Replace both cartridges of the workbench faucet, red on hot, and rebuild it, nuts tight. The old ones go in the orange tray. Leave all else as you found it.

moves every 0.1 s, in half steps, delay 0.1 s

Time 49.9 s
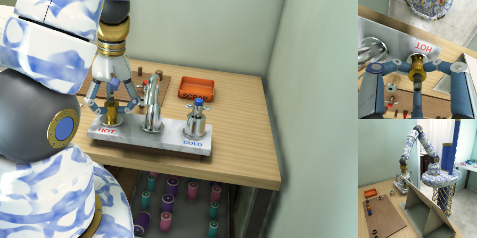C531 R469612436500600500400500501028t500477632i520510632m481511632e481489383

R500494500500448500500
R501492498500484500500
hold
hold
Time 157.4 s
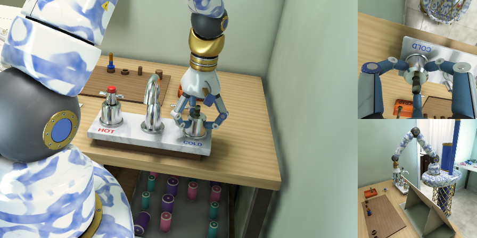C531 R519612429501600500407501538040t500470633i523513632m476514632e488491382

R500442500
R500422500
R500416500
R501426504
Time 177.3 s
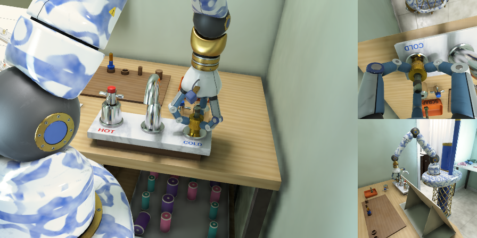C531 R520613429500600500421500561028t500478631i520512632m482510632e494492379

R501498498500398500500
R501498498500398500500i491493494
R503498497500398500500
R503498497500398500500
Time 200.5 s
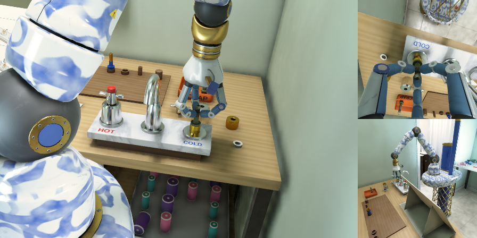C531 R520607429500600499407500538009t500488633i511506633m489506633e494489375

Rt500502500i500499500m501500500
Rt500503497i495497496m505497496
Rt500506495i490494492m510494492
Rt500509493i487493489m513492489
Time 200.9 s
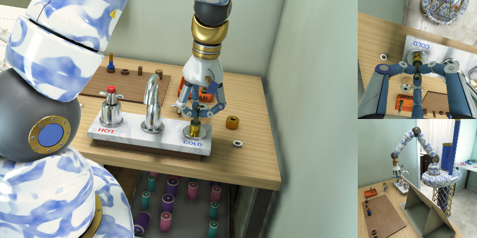C531 R520607429500600499407500537007t500489632i510506632m490506632e494489375

Rt500508494
R500498500i488494491m512493491
R500486500
R500470500
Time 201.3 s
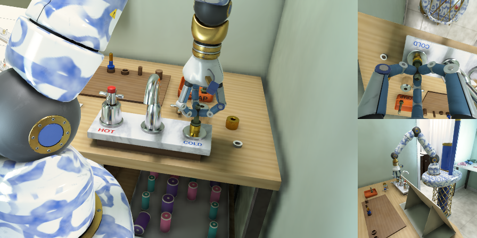C531 R520606429500600499407500537006t500489631i510505632m490506632e494489374

R500450500
R499436504
R499444518502502501500
R501464540504506499500
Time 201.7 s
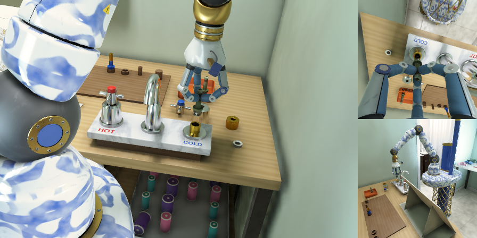C531 R520594431500600500408500538006t500489631i510505632m490506632e490485370

R499486573504508499500
R497504599506512500500
R497514620509514498500
R498516631509514497500
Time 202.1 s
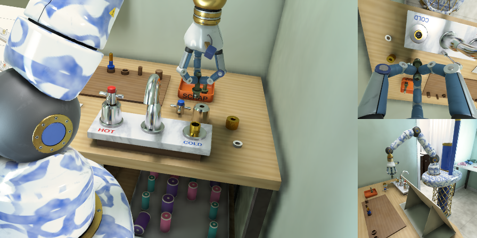C531 R519594454501600505412499547006t500489631i510505632m490506632e493492381

R497516635511516497500
R497516635511516497500
R498514625511514497500
R497514614509512497500
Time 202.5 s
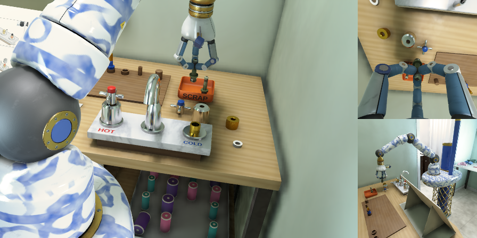C531 R519597479503599510416497555006t500489631i510505632m490506632e494508399

R501520594509512497500
R502530576509510498500
R503536551
R503540530
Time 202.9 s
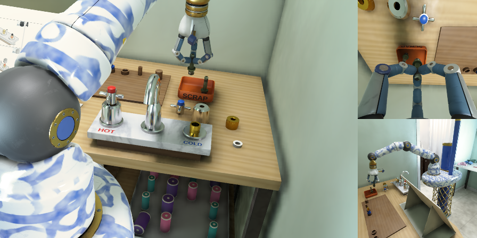C531 R519604496505599514420496560006t500489631i510505632m490506632e492524410

R504532516
R502520507
hold
hold
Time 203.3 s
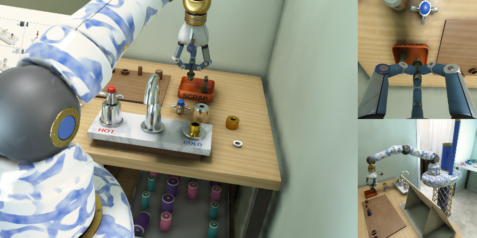C531 R519608498505599515420496560006t500489631i510505632m490506632e492529412

R502500499
hold
hold
hold
R499506502
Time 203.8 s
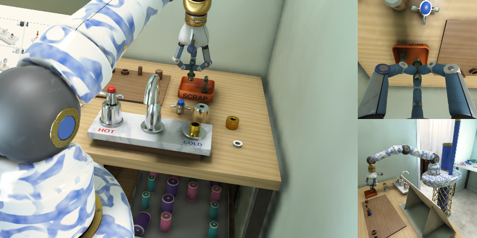C531 R520608498505599515420495560006t500489631i510505632m490506632e493529412

R501518504
R502532507
R502542507
R501540504
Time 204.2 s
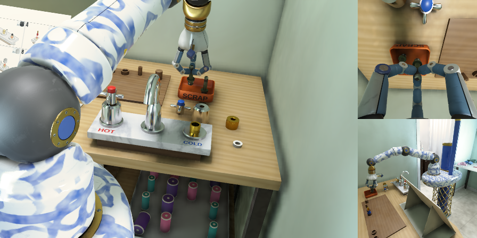C531 R520614499505599515420496560006t500489631i510505632m490506632e493533414

R499532502
R500524500
R500516500t500506496i490495493m509495493
Rt500502499i497498498m503498498
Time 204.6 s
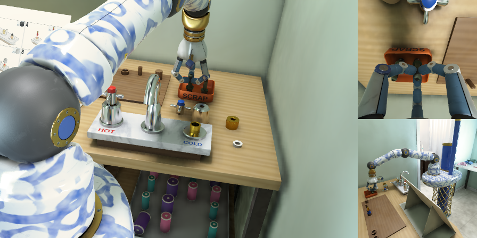C531 R520620499505599515420496560006t500489631i510505632m490506632e493536415

Rt500499500i501500500m499500500
R501500502t500499500i501501500m499501500
R504500507t500498500i501501500m499501500
R503500509
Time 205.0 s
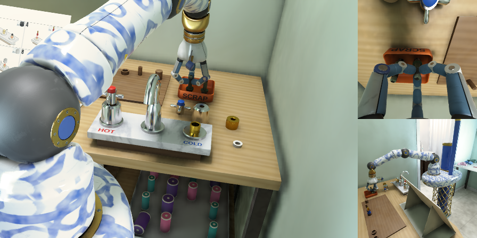C531 R520620500505599515420496560010t500487632i512506632m488507632e493538415

R502500507t500498499i502501499m499501499
R501498504t500493500i507504500m494504500
Rt500492500m493504500
R500500500t500494501
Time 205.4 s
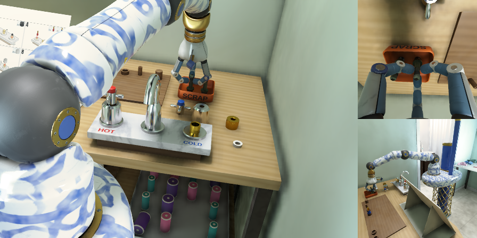C531 R521620501505599515420495560024t500480632i517510632m483510632e493540416

hold
hold
hold
R500486500
R498472499
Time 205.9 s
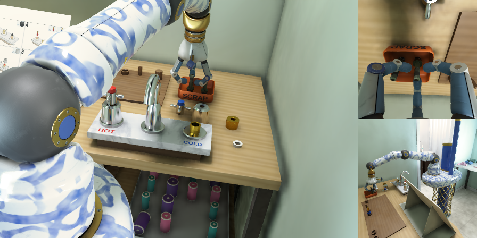C531 R521619501505599515420496560027t500478632i519511632m481511632e493540416

R498454493
R495442490
R484444489
R473454494502496499500
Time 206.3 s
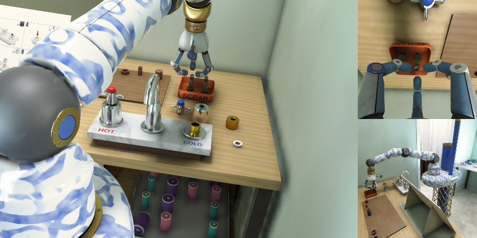C531 R519609499506599515420495560027t500478632i519511632m481511632e492531414

R448470505505488497500
R423482519509482497500
R399486530511478497500
R383486536514476496500
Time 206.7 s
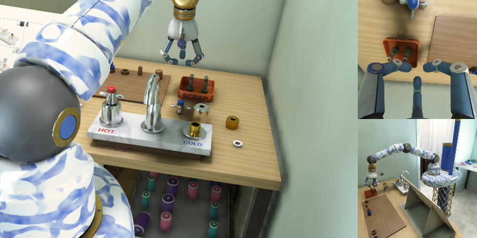C531 R507604502506598521415494552027t500478632i519511632m481511632e486522412

R378488538516474496500
R378488537516472496500
R388488533514474496500
R397486532513478498500
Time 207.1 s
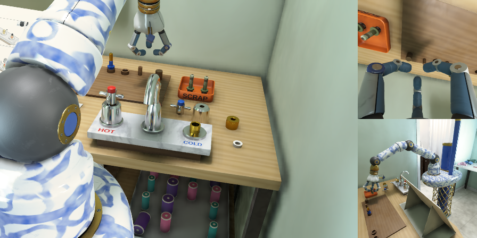C531 R481601511504595532406493533027t500478632i519511632m481511632e475518413

R406490528511480497500
R419494526509482497500
R434502524509484498500
R449510524509486498500
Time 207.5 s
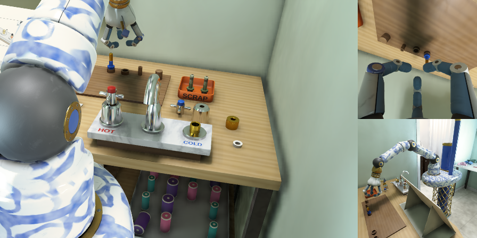C531 R461600517501592539402493519027t500478632i519511632m481511632e468519415

R468520522
R484526518
R494520513
R500514508
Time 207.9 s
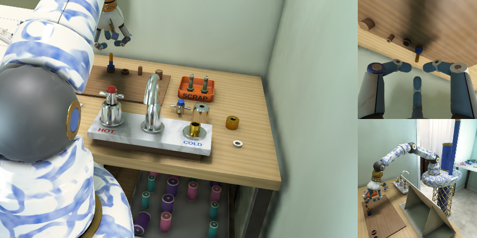C531 R455604522500591542401493514027t500478632i519511632m481511632e465524417

hold
hold
hold
hold
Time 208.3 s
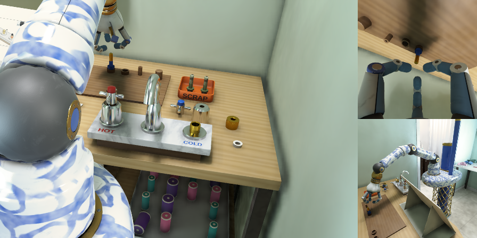C531 R455605522500591542401493514027t500478632i519511632m481511632e465525418

R500500500
R501506504
R501516511
R499530518
R499542525
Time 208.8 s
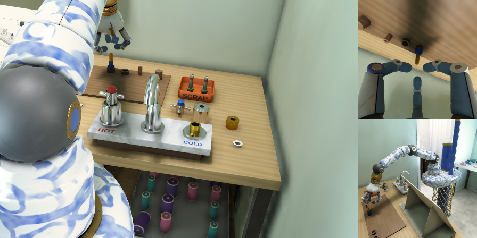C531 R455609524500591542401493514027t500478632i519511632m481511632e464530420

R500546527
R500548521
R500542513t500506500i496498500m504498500
R500530506
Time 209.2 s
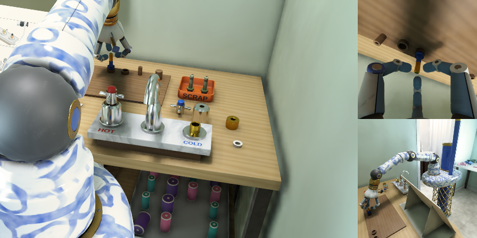C531 R455619529500591542401493514026t500480633i518510632m482511632e462542423

R501516504t500505500i496498500
Rt500504500i496498500m504498500
Rt500503500i496498500m504498500
Rt500504500i496498500m504498500
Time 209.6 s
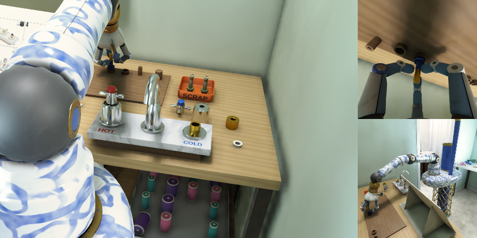C531 R455621529500591542401493514015t500486633i514508632m486508632e462545424

Rt500504500i496498500m504497500
R500500500t500499500i500499500m500499500
Rt500503497i495497496m505497496
Rt500507494i490494492m510495492
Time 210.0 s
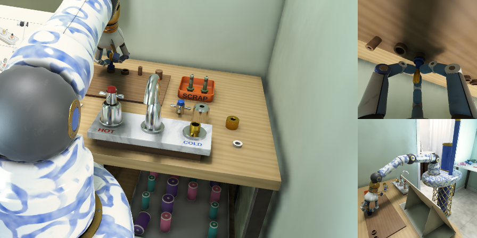C531 R455621529500591542401493514011t500487633i512507633m488507633e462545424

Rt500510493i487493489m513493490
Rm512494491
Rm510494492
Rm509494493
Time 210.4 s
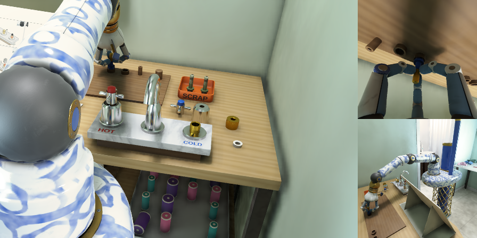C531 R455621529500591542401493514009t500488632i511507632m491506631e462545424

Ri487492490
hold
hold
R500500500
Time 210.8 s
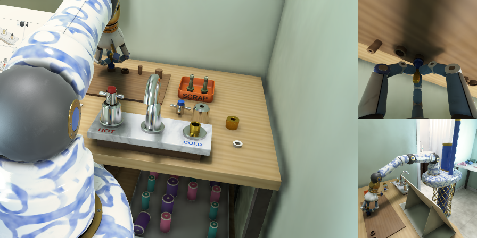C531 R455621529500591542401493514008t500488632i511506631m491506631e462545424

hold
hold
R499488496
R499472489i489492491m508494494
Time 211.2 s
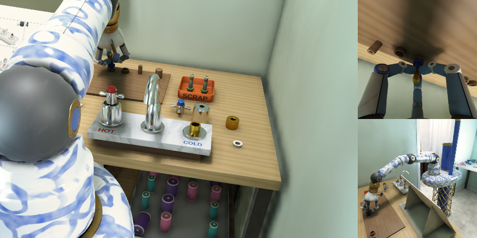C531 R455620529500591542401493514007t500488632i510506631m491506630e462543423

R502448480
R508434467
R525438453498500501500t500508494i491493493m507495496
R541452439493502502500i492494494m505496497
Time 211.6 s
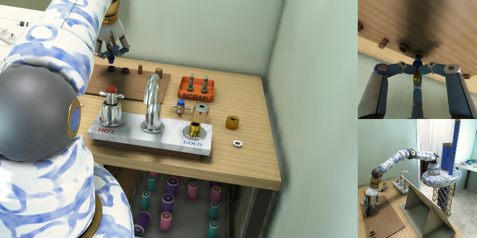C531 R457608522500591542401493514007t500488632i510506631m491506630e466527418

R563464423489504501500i491493493m506495496
R580470409487504500500t500510493i490492491m508494495
R588472401485504500500
R589472399485504500500
